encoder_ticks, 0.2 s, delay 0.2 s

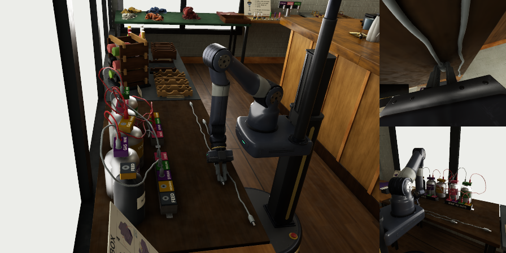R joints -18 61 120 109 45 -1, 315 243 16, 0 71 -71, -100 0 0, 16. Torso joints 513. Base. Camera 698 1295 891, -18 -85 -49, -98 17 6
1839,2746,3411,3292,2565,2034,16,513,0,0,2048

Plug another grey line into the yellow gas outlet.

1833,2691,3420,3232,2529,2100,0,513,0,0,2048
